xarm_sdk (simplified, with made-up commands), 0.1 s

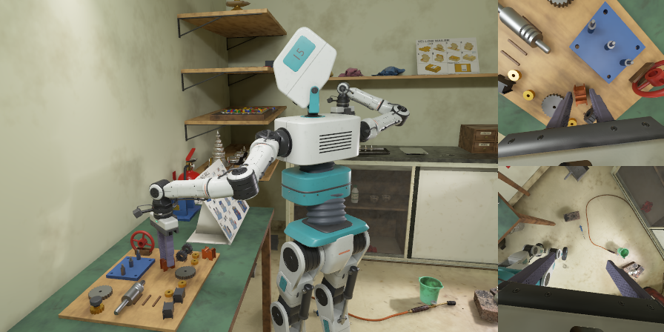R 300 -400 339, 0 0 -100, 0 -100 0, 128. L 75 650 45, 0 0 -100, 99 13 0, 42. Base. Camera -1046 962 659, 84 -49 -24, -51 -86 -2
right.set_servo_cartesian([300.3, -399.7, 338.9, -179.9, 0.0, 0.0])
right.set_gripper_position(850)
left.set_servo_cartesian([75.0, 649.9, 45.0, -179.9, -0.1, 97.6])
left.set_gripper_position(282)
base.move(0.0, 0.0, 0.0)

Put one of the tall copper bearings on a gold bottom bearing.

left.set_servo_cartesian([75.1, 649.9, 45.2, -179.9, -0.2, 97.6])
left.set_gripper_position(16)
base.move(-0.2, 0.0, 0.0)
